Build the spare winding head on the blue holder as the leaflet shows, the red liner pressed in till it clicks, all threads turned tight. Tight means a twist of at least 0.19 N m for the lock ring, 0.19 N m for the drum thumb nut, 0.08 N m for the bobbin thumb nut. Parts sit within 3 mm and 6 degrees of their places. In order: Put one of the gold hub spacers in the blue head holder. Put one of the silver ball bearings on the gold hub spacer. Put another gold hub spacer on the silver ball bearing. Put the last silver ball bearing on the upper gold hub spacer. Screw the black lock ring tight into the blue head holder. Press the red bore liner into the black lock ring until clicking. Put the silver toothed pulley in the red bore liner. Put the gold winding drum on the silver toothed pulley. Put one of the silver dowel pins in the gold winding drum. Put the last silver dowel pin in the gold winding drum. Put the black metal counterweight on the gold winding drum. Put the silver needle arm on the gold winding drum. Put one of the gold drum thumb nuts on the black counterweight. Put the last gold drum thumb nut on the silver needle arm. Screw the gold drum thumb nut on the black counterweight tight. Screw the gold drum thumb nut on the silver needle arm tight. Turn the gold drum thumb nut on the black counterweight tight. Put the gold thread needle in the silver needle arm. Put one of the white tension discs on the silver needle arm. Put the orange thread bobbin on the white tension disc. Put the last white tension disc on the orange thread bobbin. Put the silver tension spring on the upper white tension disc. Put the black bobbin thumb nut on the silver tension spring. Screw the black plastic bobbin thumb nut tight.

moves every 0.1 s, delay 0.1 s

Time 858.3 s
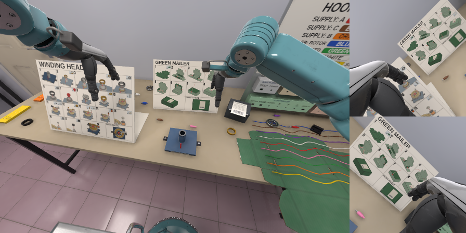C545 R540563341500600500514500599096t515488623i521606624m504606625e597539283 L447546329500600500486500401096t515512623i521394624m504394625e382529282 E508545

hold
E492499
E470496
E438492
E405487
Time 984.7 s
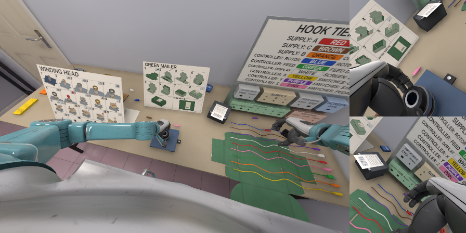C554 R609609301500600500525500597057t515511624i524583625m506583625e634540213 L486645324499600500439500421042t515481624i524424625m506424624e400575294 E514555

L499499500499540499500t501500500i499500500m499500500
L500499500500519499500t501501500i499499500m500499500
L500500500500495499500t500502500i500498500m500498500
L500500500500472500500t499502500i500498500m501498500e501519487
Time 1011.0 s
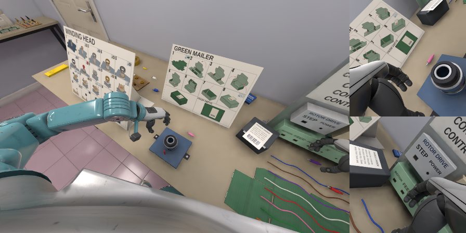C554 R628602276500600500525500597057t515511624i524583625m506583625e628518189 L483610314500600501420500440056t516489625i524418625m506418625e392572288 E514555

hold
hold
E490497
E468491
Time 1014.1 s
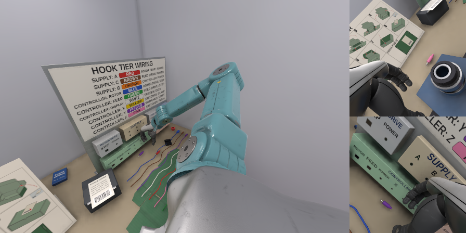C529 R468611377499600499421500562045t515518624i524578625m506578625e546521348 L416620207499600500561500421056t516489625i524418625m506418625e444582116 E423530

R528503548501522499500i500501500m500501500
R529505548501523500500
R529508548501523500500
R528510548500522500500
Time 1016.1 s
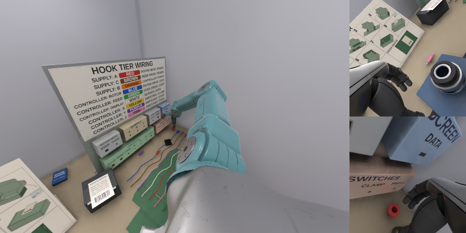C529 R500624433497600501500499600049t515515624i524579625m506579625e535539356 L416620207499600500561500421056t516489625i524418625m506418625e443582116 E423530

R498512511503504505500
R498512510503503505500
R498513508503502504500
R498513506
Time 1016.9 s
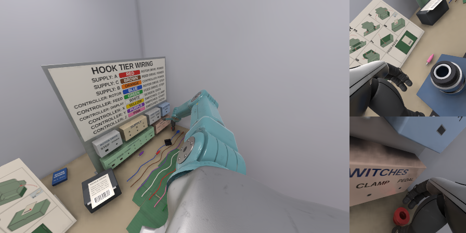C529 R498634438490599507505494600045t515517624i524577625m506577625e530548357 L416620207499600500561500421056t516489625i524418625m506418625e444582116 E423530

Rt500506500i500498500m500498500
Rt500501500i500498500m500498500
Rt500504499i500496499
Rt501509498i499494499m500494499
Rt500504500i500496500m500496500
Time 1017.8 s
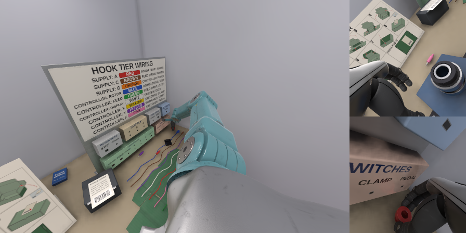C529 R498635438490599507505494600030t515524624i524569625m506569625e530549357 L416620207499600500561500421056t516489625i524418625m506418625e444582116 E423530

Rt500499500i500497500m500501500
R500501500t500504499i500499500m500498499
Rt501512498i499496499m499493498
Rt501515497i499495499m500492498
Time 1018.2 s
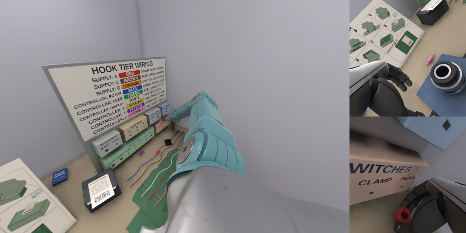C529 R498635438490599507505494600028t515524624i524567625m506568625e529549357 L416620207499600500561500421056t516489625i524418625m506418625e444582116 E423530

Rt501513497m500494498
Rt501513497i499494498m500493498
Ri499493498
Rt501513497m500492498
hold
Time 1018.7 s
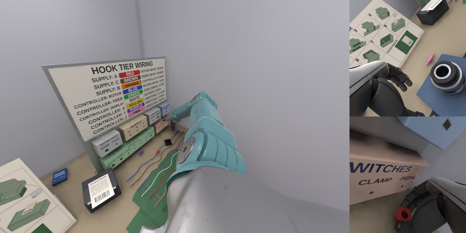C529 R498635438490599507505494600026t515526624i524567625m506567625e529549357 L416620207499600500561500421056t516489625i524418625m506418625e444582116 E423530

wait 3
R501501501t501515496
hold
hold
Rt501516496i499493498m500492497
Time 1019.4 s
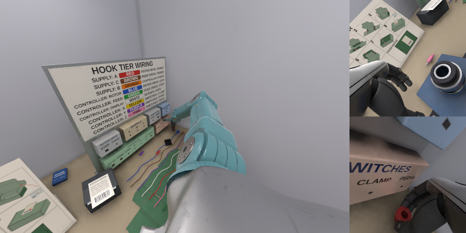C529 R498635439490599507505494600026t515526624i524567625m507567625e529549357 L416620207499600500561500421056t516489625i524418625m506418625e444582116 E423530

Ri499492498
R500500500t501519495i499491498m499490497 L500499500
R500498500 L497495499500499500500
R500495499 L493488497500498500500
R502490498500499500500m500490496 L487477494500496500500
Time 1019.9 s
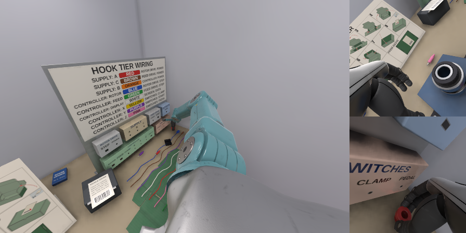C529 R498634438490599507505494600025t515527624i524567625m506567626e530548357 L415618206499600500562500422056t516489625i524418625m506418625e443581116 E423530

R503486496500498500500 L482467491500494500500
R505482491500497500500 L477458488500493500500
R506479487500495500500 L475453486500492500500
R505477481500491499500 L475449485500491500500
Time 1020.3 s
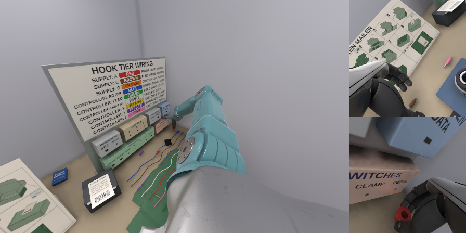C529 R500627435490599507501493600025t515526624i524567625m506567625e535540356 L406601202499600500570500428056t516489625i524418625m506418625e438573116 E423530

R502475475500487499500 L476449484500491500500
R496473469501484498500 L478448483500491500500
R491471464501482498500e522468485 L480448481500491500500
R486470460500479498500e519468483 L483448480500491500500
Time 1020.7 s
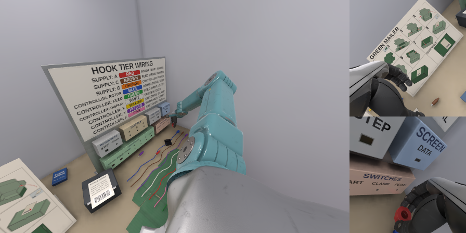C529 R499616423491599506479492597025t515526624i524567625m506567625e544526351 L396579194500600500579500438056t516489625i524418625m506418625e433564116 E423530

R484469458500478497500e512465483 L486449478500490500500
R482470457500477497500e504462483 L489458475500489500500
R482471456500476497500 L492471471500489500500
R481473455499476497500 L496491466499488500500
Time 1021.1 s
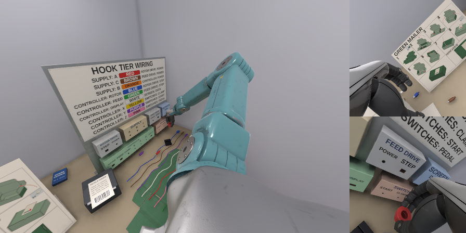C529 R492603405494600505448493585025t515526624i524567625m506567625e547511343 L391562184500600501587501451056t516489625i524418625m506418625e431556115 E423530

R481475455499476497500 L500511464499488500500
R480477454499475498500 L504529463500488500500
R480479453499474498500 L507539464500489500500
R480481452499474498500 L509539467500490500500
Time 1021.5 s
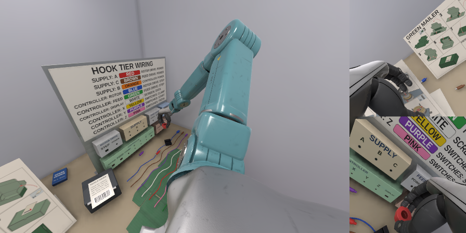C529 R484593386497600503422495562025t515526624i524567625m506567625e537494335 L393572169500600500594500467056t516489625i524418625m506418625e447553102 E423530

R480483452498474498500 L509534472500492500500
R482486457498476498500e479479482 L507524481500494500500
R484489463498480498500e496489487 L504515488500496500500
R488493473499485499500e507497493 L502507494
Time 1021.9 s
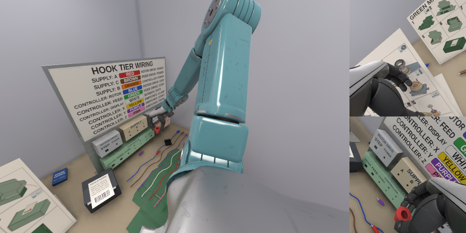C529 R477587368499600501406499533025t515526624i524567625m506567625e531485327 L395582160500600500597500476056t516489625i524418625m506418625e461543095 E423530

R493495483499490499500t500519495e508500497
hold
R499499498
R499500500
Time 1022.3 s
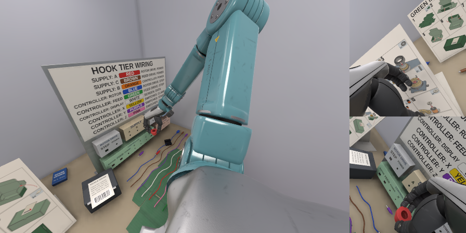C529 R475586364500600500403500524025t515526624i524566625m506567625e533485326 L396583159500600500597500476056t516489625i524418625m506418625e462542094 E423530

hold
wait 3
L500500501
hold
hold
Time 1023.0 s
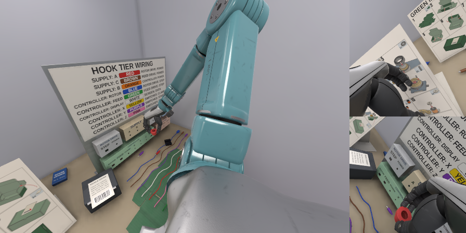C529 R475586364500600500403500524025t515526624i524566625m506567625e533485326 L396583159500600500597500476056t516489625i524418625m506418625e462542094 E423530

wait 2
R500501500 L501497500
Re503499506 L501494500e501495500
Re505498509 L500491500e501492500
Re506497512 L500488500e500491500
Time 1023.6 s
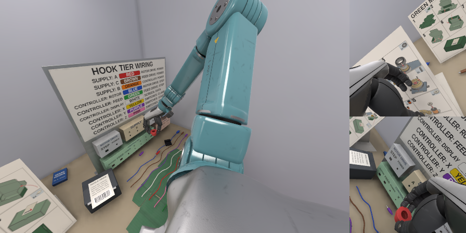C529 R474588364500600500403500524025t514526624i524566625m506567625e533487329 L395583160500600500597500476056t516489625i524418625m506418625e462543094 E423530

Re506498513 L500486500e500491500
Re507498514 L500484500e500489501
R500501500e508498515 L500482500e500488501
Re508498516 L500479500e500488501
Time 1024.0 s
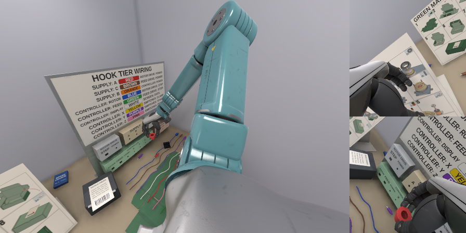C529 R472595364500600500403500524025t514526624i524566625m506567625e533492335 L393583160500600500597500476056t516489625i524418625m506418625e459545095 E423530

Re508499516 L500479500e500487501
Re508499515 L500479500e500487501
Re508500514 L500478500e499487501
Re507500513 L500479500e499487502
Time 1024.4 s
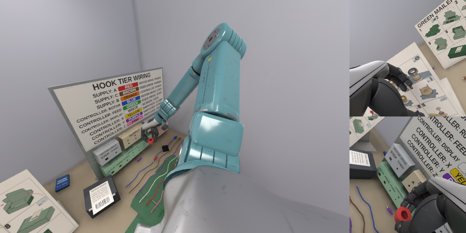C529 R469604365500600500403500524025t514526624i524566625m506567625e534501342 L390582161500600500597500476056t516489625i524418625m506418625e456549096 E423530

Re507500512 L500480500e499487502
Re506500512 L500481500e500486502
R500499500e506500511 L500482500e500486501
Rt502519494e505500509 L500484500e500487501
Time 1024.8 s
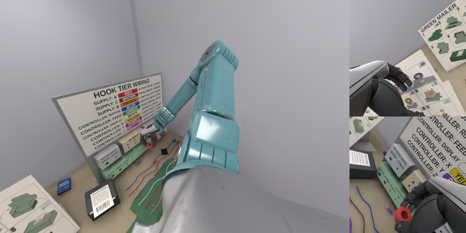C529 R467613366500600500403500524025t514526624i524566625m506567625e534510347 L387583161500600500597500476056t516489625i524418625m506418625e453552098 E423530

Re504501507 L500486500e500490501
Re503501505 L499489500e499493501
L499491500e499495501
R500499500 L500495500e499497501
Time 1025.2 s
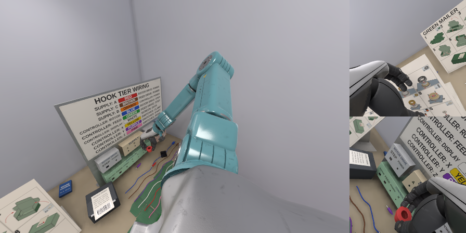C529 R465618366500600500403500524025t515526624i524566625m506567625e534515350 L386583162500600500597500476056t516489625i524418625m506418625e452554099 E423530

L500497500
hold
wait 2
B500504499
B501510496
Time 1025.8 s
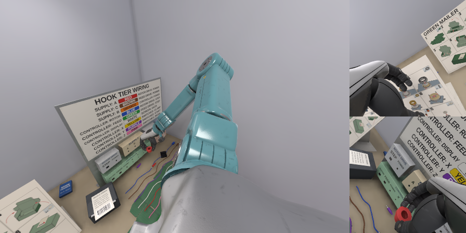C529 R465618366500600500403500524025t515526624i524566625m506567625e534516350 L386583162500600500597500476056t516489625i524418625m506418625e452554098 E423530

B502518493
B503526491
B503534488
B504541485
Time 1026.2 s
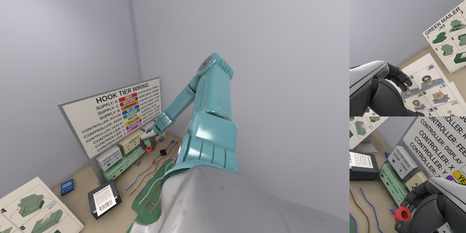C529 R465618366500600500403500524025t515526624i524566625m506567625e534516348 L386583162500600500597500476056t516489625i524418625m506418625e450554097 E423530

B505547483
B506552482
B507557480
B507561478
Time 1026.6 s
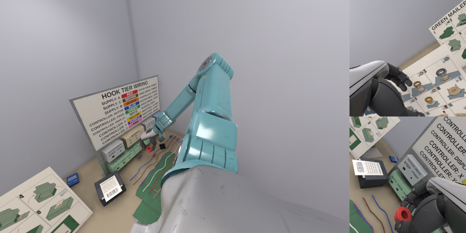C529 R465618366500600500403500524025t515526624i524566625m506567625e534516347 L386583162500600500597500476056t516489625i524418625m506418625e449554096 E423530

B508565476
B508568476
B508569475
B508570475
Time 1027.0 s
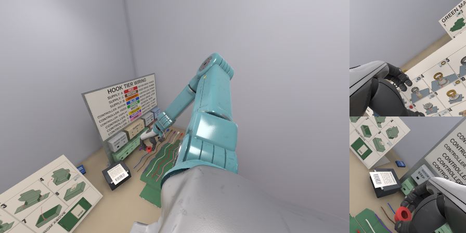C529 R465618366500600500403500524025t515526624i524566625m506567625e534516346 L386583162500600500597500476056t516489625i524418625m506418625e449554096 E423530

B508570475
B508569475
B508567476
B508564477
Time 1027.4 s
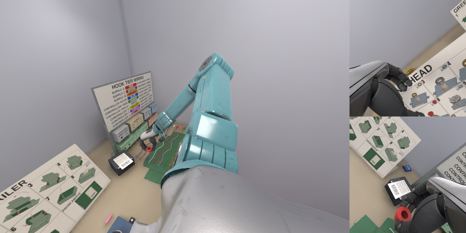C529 R465618366500600500403500524025t515526624i524566625m506567625e534516347 L386583162500600500597500476056t516489625i524418625m506418625e449554096 E423530

B507561478
B507556480
B506551482
B505546484
